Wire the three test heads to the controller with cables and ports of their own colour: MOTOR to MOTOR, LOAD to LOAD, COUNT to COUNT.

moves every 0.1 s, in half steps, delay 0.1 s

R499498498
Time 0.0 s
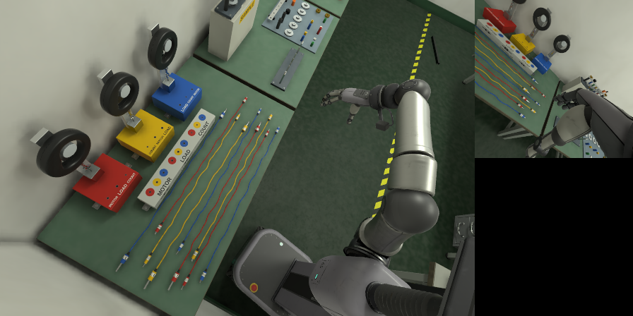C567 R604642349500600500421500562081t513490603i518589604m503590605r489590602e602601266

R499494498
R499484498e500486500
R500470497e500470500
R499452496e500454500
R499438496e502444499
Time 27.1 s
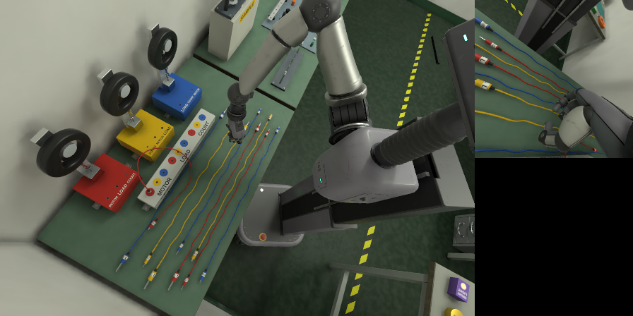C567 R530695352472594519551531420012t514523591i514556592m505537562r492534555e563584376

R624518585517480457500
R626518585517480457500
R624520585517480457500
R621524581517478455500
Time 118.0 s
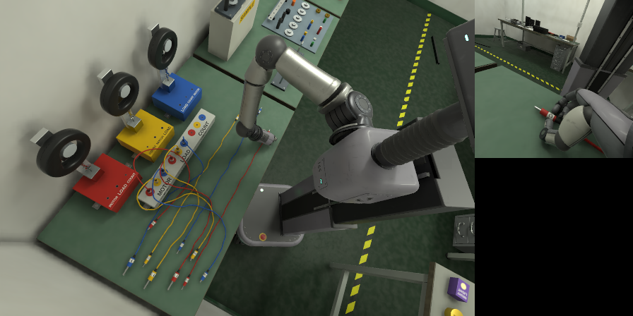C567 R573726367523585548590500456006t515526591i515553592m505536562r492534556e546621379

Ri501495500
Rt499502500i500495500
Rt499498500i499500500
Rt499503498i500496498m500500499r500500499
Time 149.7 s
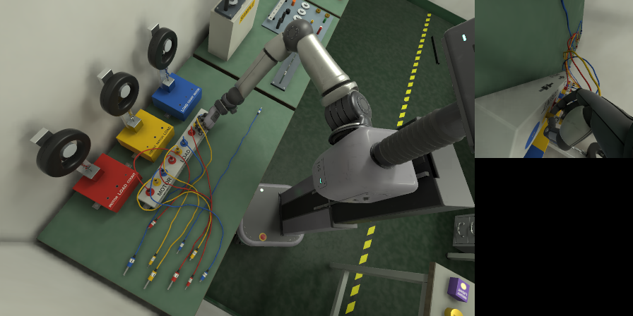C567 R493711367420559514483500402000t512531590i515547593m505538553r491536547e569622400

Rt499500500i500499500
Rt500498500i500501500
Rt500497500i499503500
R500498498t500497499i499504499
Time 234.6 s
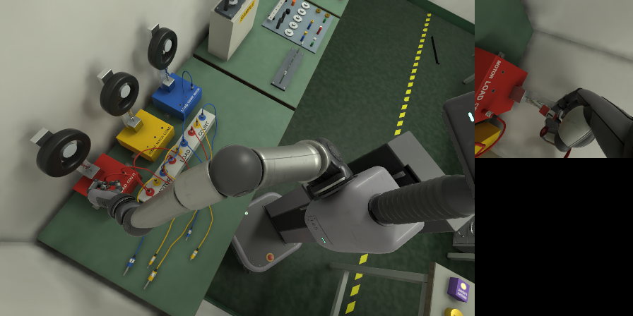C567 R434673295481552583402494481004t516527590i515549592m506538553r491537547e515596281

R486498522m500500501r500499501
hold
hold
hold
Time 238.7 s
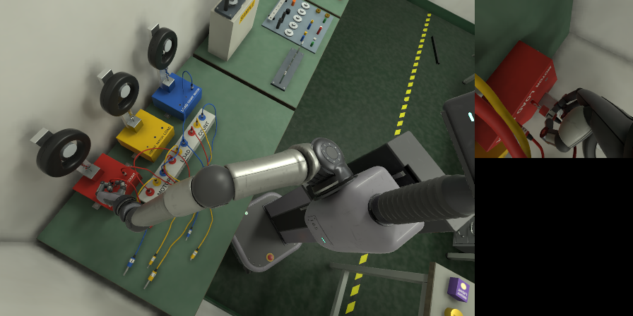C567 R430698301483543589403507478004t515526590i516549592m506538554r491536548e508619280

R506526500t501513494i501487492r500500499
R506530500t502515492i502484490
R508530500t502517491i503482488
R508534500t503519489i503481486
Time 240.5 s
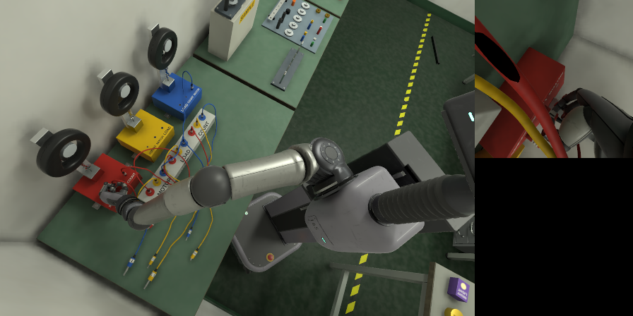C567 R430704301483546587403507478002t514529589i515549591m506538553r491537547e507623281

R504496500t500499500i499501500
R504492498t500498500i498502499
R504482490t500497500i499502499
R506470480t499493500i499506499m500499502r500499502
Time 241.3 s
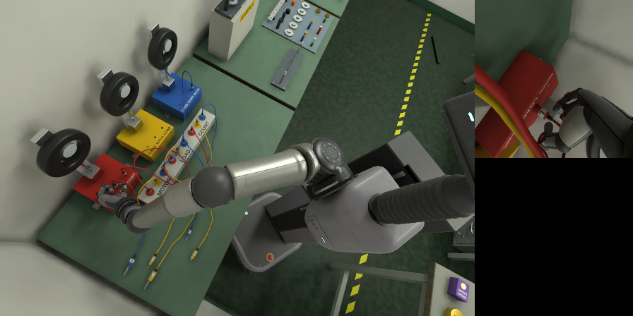C567 R431699298484546587403507478015t514520590i514558592m506537558r491535550e508619279

Rr500499503
Rm500500502r500499502
hold
hold
R504474494
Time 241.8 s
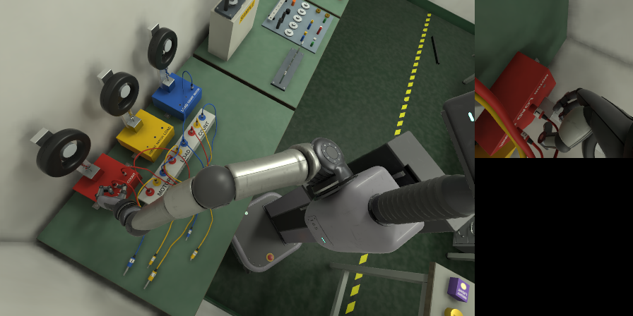C567 R431698297484546587403507478014t514521590i514558592m506537562r491534555e508618279

R506450488
R510416482494502504500
R516398478488506506500
R522406478478510512500
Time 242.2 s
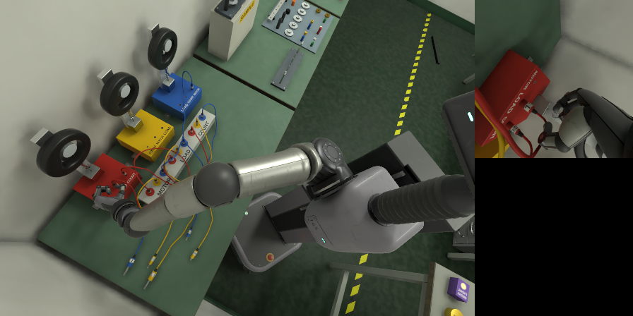C567 R432690295484547587403506478014t514521590i514558592m506537562r491534555e509613279

R526426482468514518500
R530452488462516522500
R530468492458516522500
R530478494458518522500
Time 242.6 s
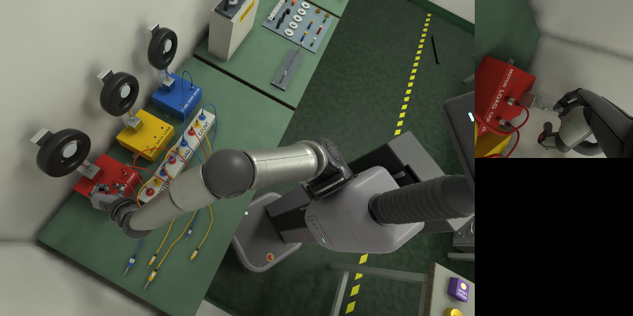C567 R435680293485559579401495485014t514521590i514558592m506537562r491534555e513600282

R532484494456518521500
R532490492456518521500
R534496492456518521500
R536502488456520519500e512474516
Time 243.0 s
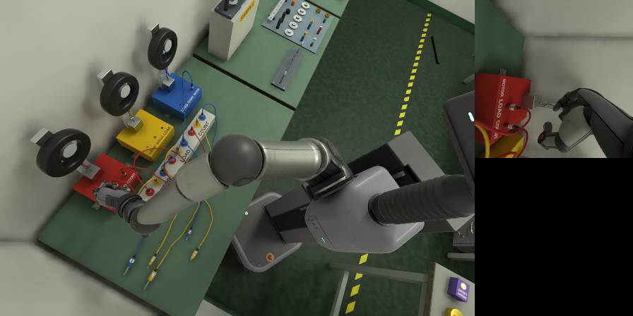C567 R440678291484574565402481497014t514521590i514558592m506537562r491534555e515594285

R536506484456522517500
R538514478456524515500
R540524474456524511500
R544534469454524507500
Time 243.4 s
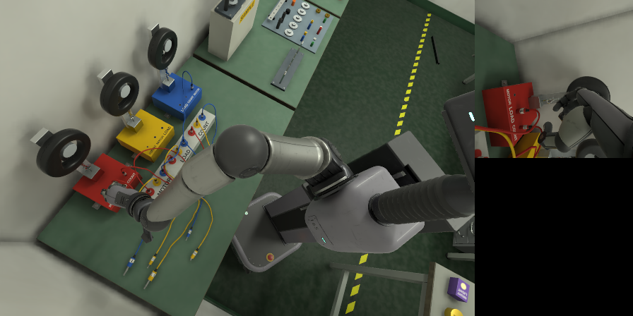C567 R445680289483586548405473514014t514521590i514558592m506537562r491534555e517590288

R546544463454526503500
R549554457454526499500
R549562451456528495500
R549570447456526493500
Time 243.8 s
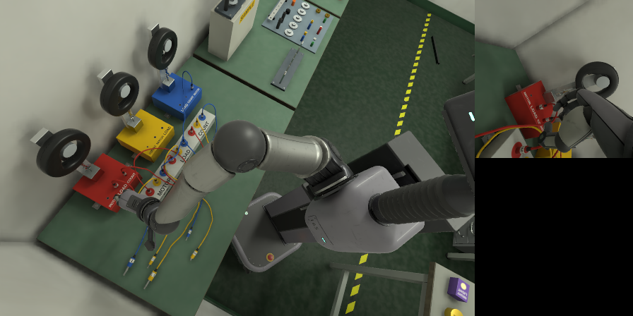C567 R452688282486595528408477533014t514521590i514558592m506537562r491534555e516590290

R549578447456526493500
R543586450456526493500
R535594454456526497500
R522598466460524500500
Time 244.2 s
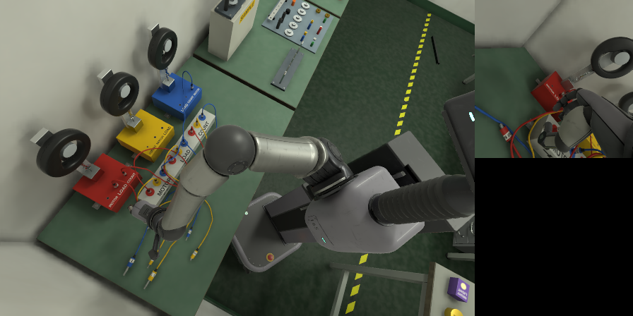C567 R459700274492599506414490549014t514521590i514558592m506537562r491534555e513596291

R510596476464522504500
R502576486474516504500
R500556492482512504500
hold
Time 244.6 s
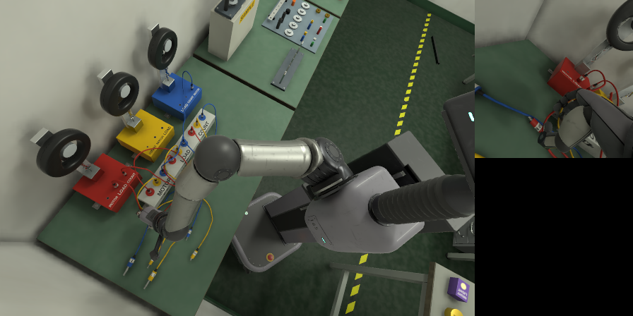C567 R460714270490599489420498560014t514521590i514558592m506537562r491534555e508606291

R502514498
hold
hold
hold
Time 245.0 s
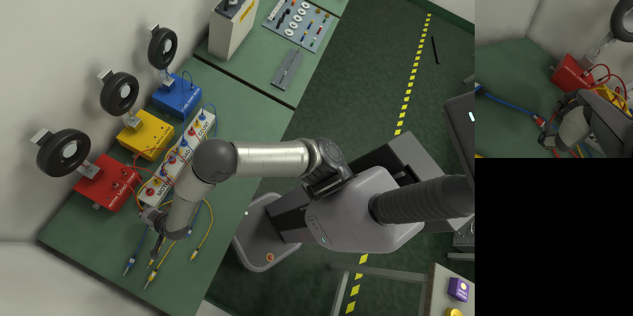C567 R460717269489599487421500561014t514521590i514558592m506537562r491534555e507610291

R500516498498504500500t500501500
R500532498498506500500t500504499i500496499
R498542496498508500500t500502500i500498500
R498540496t501505498i501495498m500500499r500500499
R498534494t500500501i500501500m499500500r500500501
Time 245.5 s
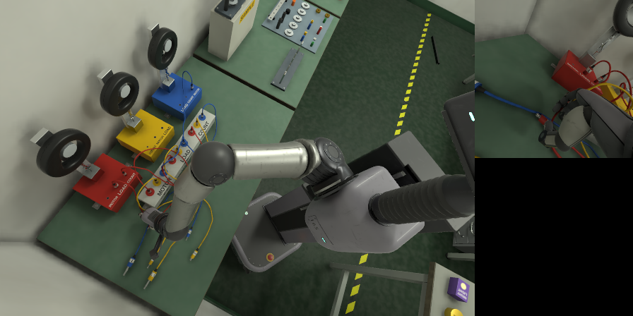C567 R460721269489598486423500563011t514523590i514556591m506537562r491534555e507613290

R498528494t500499501r500500501
Rm500500501
hold
Ri500500501
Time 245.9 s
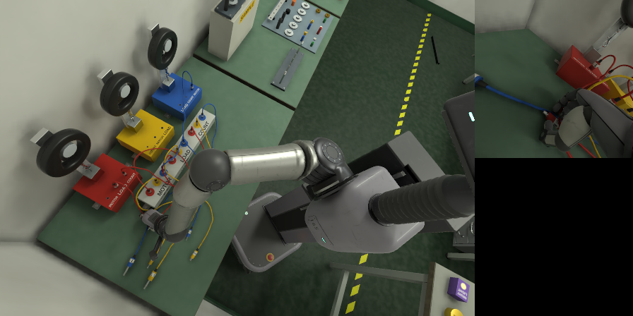C567 R459726268489598486424501564011t514523590i515556591m505537562r491534556e506618288

Rt500499500
hold
R502502498
hold
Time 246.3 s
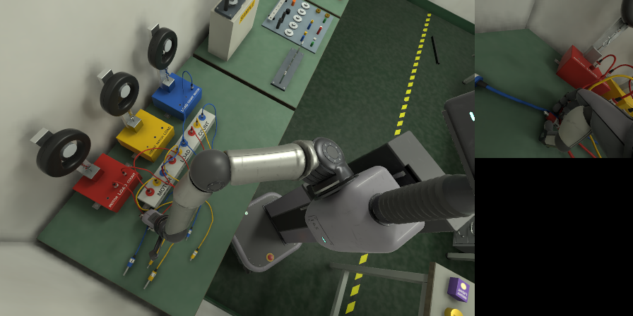C567 R459726268489598486424500564011t514523590i515556591m505537562r491534556e506618288

Rt500504500i500495500
R502500498
Rt500499500i500495500
Ri500495500
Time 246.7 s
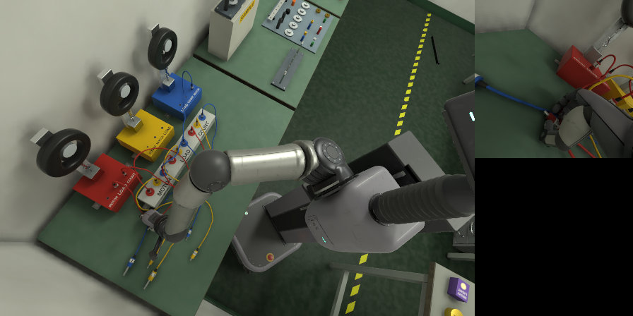C567 R459726268489598486424500564008t514524590i515553592m505537562r491534556e506618288

Ri500495500
Ri500495500
Ri500495500
Ri500495500
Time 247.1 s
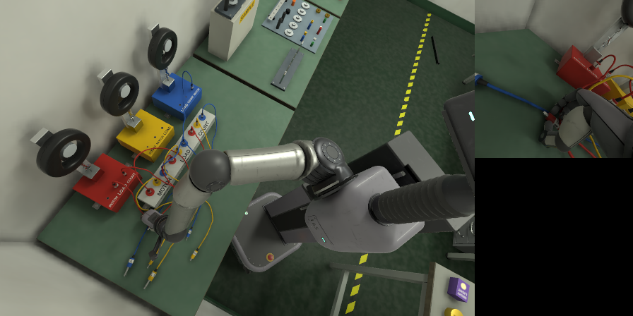C567 R459726268489598486424500564008t514522590i515548592m505537562r491534556e506618288

Ri501495499
Ri501495499
Ri501495498
hold
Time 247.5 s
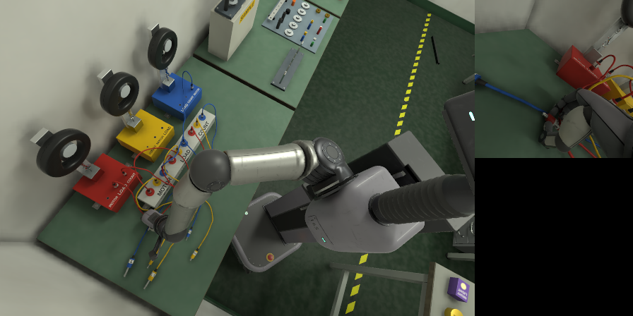C567 R459726268489598486424500564007t514522590i516545592m505537562r491534556e506618288

Ri500499499
Rt501504499i501496498m500500499r500500499
R500496486500496500500t501508498i501493496m500500497r500500497
R496490470502492500500t501509497i502491494
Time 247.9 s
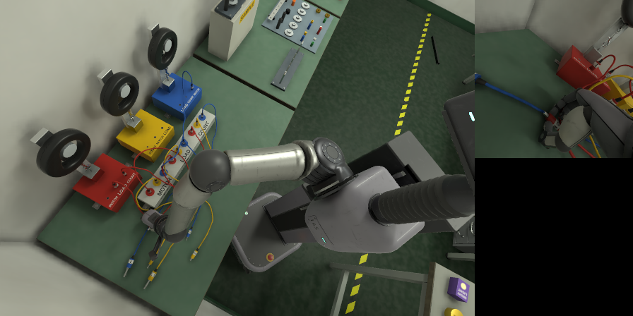C567 R459726268489598486424500564006t514522590i516544592m505537562r491534556e506618288

R493486454502486500500t500509497i502490494m500500497r500500497
R491484446502484500500m500500497
R489488442500482500500i502489493r500500498
R489492440500480500500t501508496m500500497r500500498
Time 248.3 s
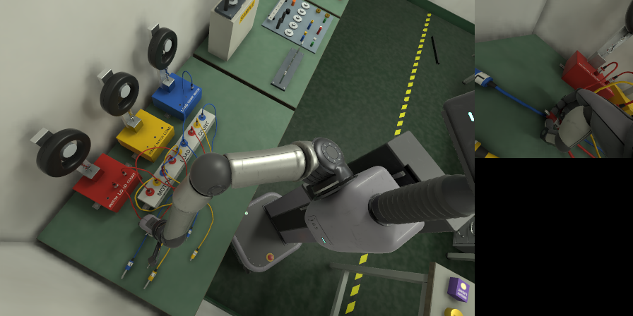C567 R458724263490598486420500560002t514526590i516544592m506537558r491534552e507618285

R489498440500480500500t501509496r500500498
R491504440500480500500
R491504450500484502500m500500498r500501498
R494504460500488502500
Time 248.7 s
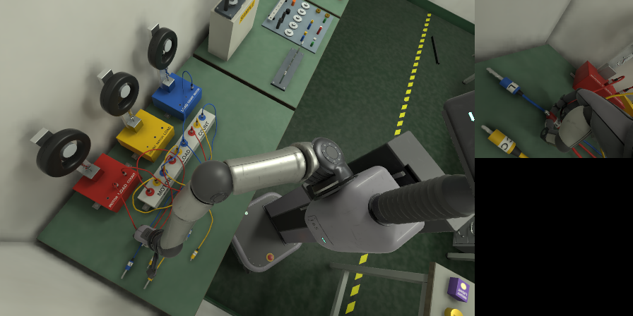C567 R456724254491599485414500552002t514526590i517544592m506537556r491534550e507619282

R496502474500492502500
Rm500501498r500501499
hold
R502498498
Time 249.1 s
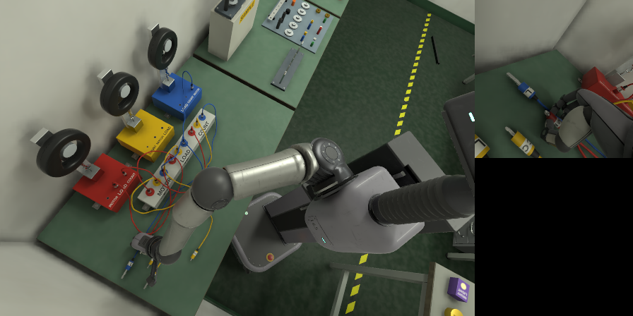C567 R455725249491598485412500547002t514526590i517544592m506537554r491535548e508621279

hold
hold
Rt501508496r500501499
Rt501504498i500497497m500499503r500500502
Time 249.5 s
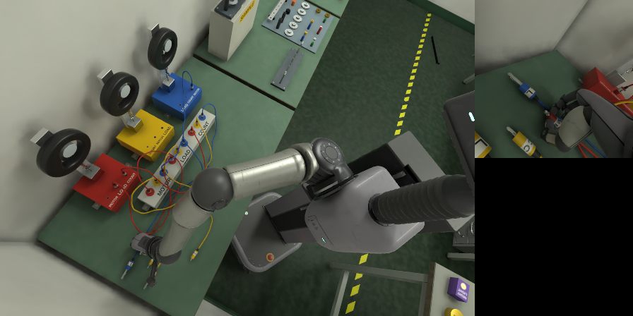C567 R455725249491598485411499546003t514526590i517544592m506538553r491536548e508621279

Rt500499500i499507499m500500506r500499504
Rt500496501i499512499m500499508r500498508
Ri498511500m500500505
Rt500497500i498507500m500499504
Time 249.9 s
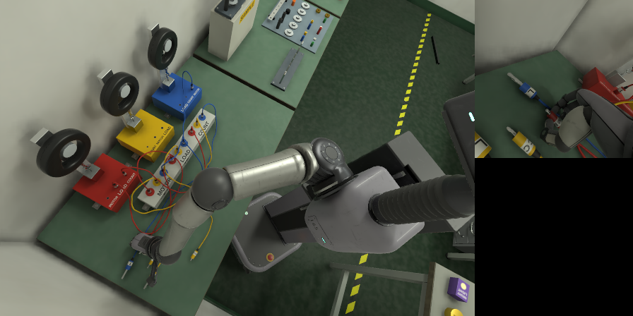C567 R455725249491598485411499546007t514525590i516551591m506537558r491534552e508621279

Ri499502500
Rt500500499
Ri500499500
hold
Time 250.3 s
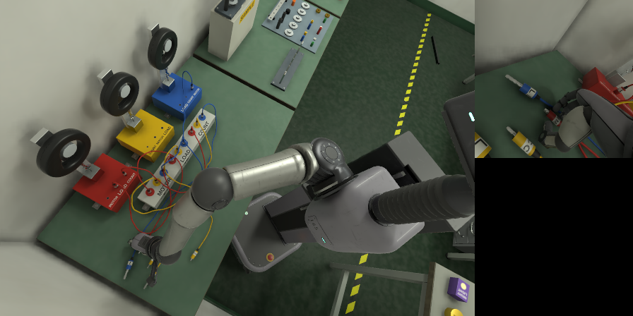C567 R455725249491598485411499546012t514522590i514557592m506536562r491534556e508621279

hold
hold
hold
R504490504494500502500
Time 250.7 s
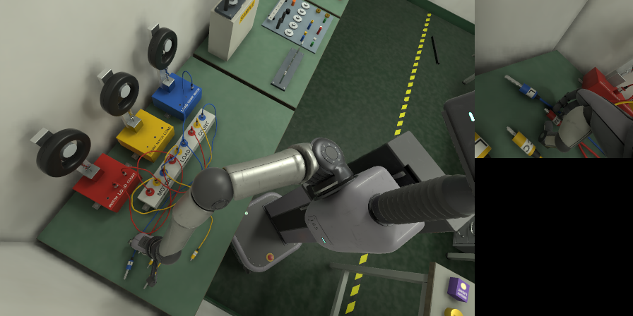C567 R455725249491598485411499546012t514522590i514556592m506536562r491534556e508621279

R506478512488498506500
R510466522478498512500
R514458528470498516500
R516462532464498518500
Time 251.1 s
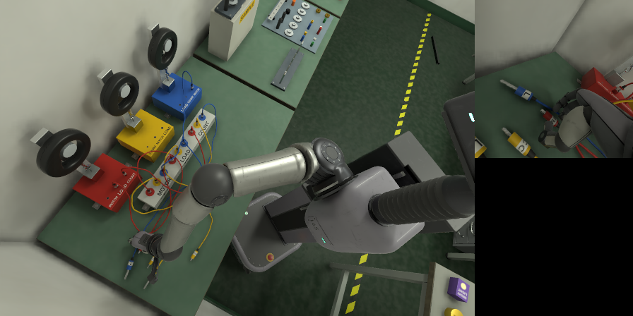C567 R455723250489597480411499546012t514522590i514556592m506536562r491534556e507619282

R518470532462498518500
R516482528466498516500
R514490522470498514500
R510496516478498512500
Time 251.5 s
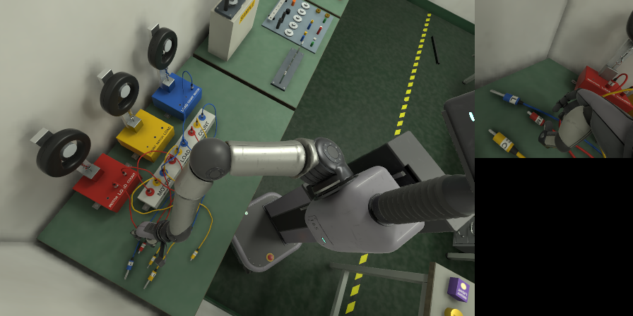C567 R457718255481591462411500545012t514522590i514556592m506536562r491534556e506615295

R508498510484498508500
hold
hold
hold
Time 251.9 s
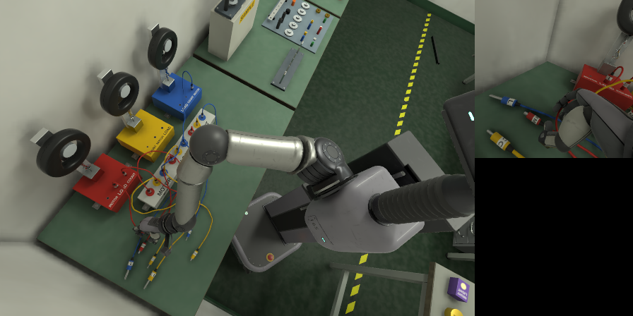C567 R457717257477585453410500545012t514522590i514556592m506536562r491534556e505617303

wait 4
R502500500
hold
hold
hold
R494514488
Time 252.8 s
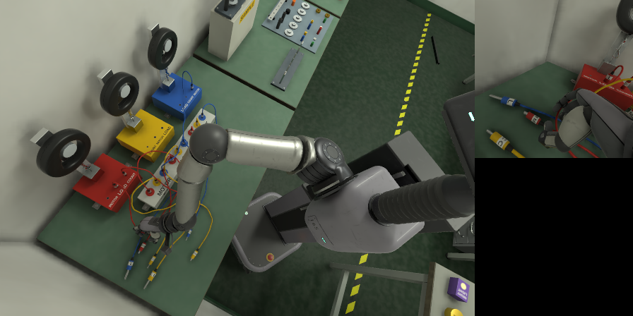C567 R458717257476585452410500544012t514522590i514556592m506536562r491534556e505618303

R488528476
R486538470
R486538470
R490534478
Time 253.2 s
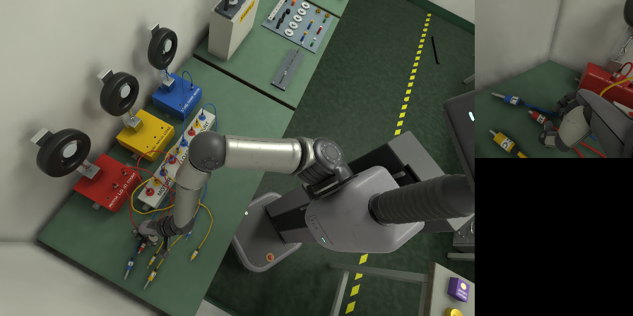C567 R456721254477585453410500544012t514522590i514556592m506536562r491534556e505621300

R494528486
R498518492
hold
R502506494500500500500
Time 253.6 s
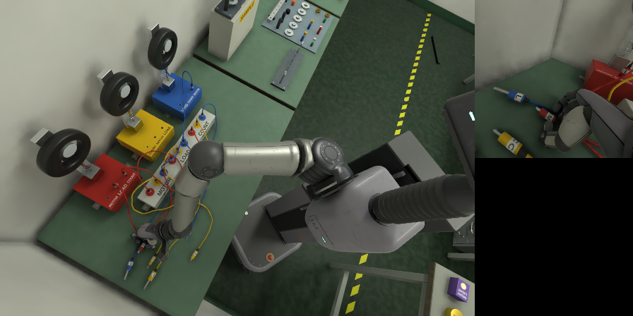C567 R454725252476585453411500545011t514522590i514556591m506536562r491534555e504626297

hold
hold
Ri500501501r501500500
Rt500504500i500497501
Rt500505500i500496501
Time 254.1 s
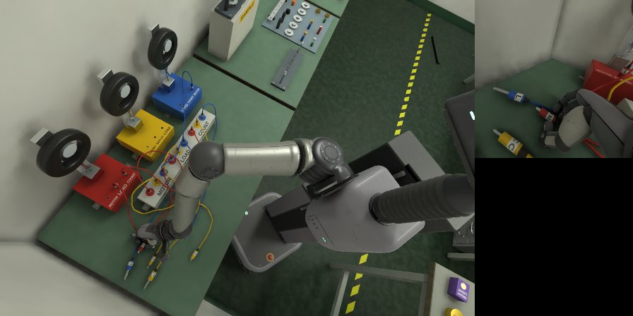C567 R454725252475585453411499545011t514522590i514556591m506536562r492534555e504626296

R502504496
Ri500501500
Rt500502500r499500500
hold
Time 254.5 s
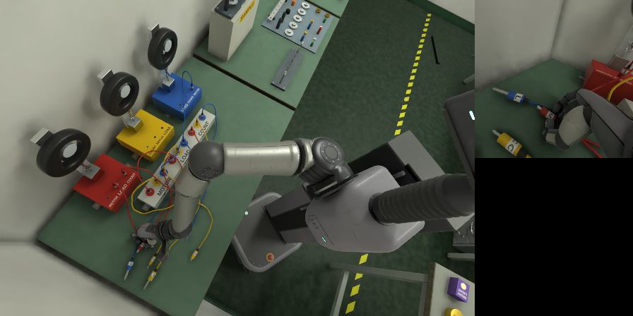C567 R454725252475585453411499545006t514527590i515555591m506536562r492534555e504626296

Rt500498500i500499501
Rt500500499i500496500m500500499r500500499
Rt501504497i501493498m500500497r500500497
Rt501507497i501491497
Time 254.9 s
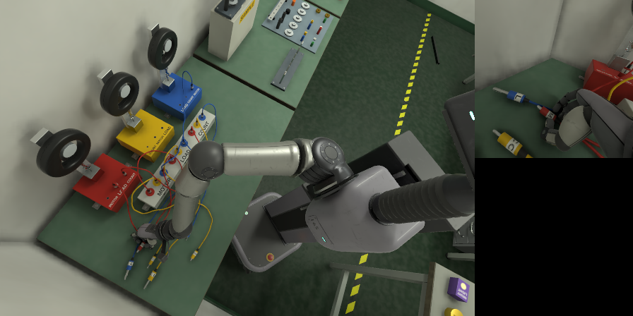C567 R454725252476585453411499545006t514527590i515555591m506536562r491534554e504626296

Rt500502501i499502501m500500502r500500502
Rt500497502i500501502r500500502
Rt500501500i500497500m500501500r501500500
Rt501505497i501493498m500500497r500500498
